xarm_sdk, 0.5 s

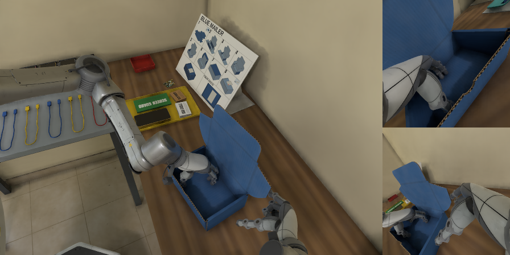R 673 -222 142, -18 80 -58, 98 22 0, 74, tips 9 -10 133, 16 113 134, 7 47 81, -11 43 71. L 619 -22 17, 1 0 -100, -95 31 -1, 76, tips 11 -3 133, 26 -98 135, 7 -91 134, -11 -44 70. Base. Camera 372 -407 795, 34 59 -74, 86 -50 -1
right.set_servo_cartesian([672.6, -221.8, 141.6, -179.8, -54.8, 102.5])
right.set_gripper_position(603)
right.move_thumb(8.8, -9.8, 133.0)
right.move_index(16.4, 113.3, 133.8)
right.move_middle(6.7, 46.7, 80.5)
right.move_ring(-10.7, 43.1, 71.5)
left.set_servo_cartesian([619.2, -21.9, 17.3, -179.5, 0.0, -108.0])
left.set_gripper_position(621)
left.move_thumb(10.8, -2.6, 133.3)
left.move_index(25.8, -97.6, 135.2)
left.move_middle(6.6, -91.5, 134.2)
left.move_ring(-10.8, -43.8, 69.6)
base.move(0.0, 0.0, 0.0)

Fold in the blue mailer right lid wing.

right.set_servo_cartesian([618.8, -202.9, 139.5, -179.9, -54.6, 96.7])
right.set_gripper_position(601)
right.move_thumb(9.2, -9.9, 133.0)
right.move_index(16.4, 111.8, 134.7)
right.move_middle(6.2, 46.6, 80.8)
right.move_ring(-11.2, 43.5, 72.2)
left.set_servo_cartesian([618.1, -20.5, 0.5, -179.5, 0.1, -107.6])
left.set_gripper_position(599)
left.move_thumb(10.8, -6.6, 133.3)
left.move_index(25.8, -95.5, 135.1)
left.move_middle(6.6, -95.7, 135.2)
left.move_ring(-10.8, -43.8, 69.7)
base.move(0.1, 0.0, 0.0)
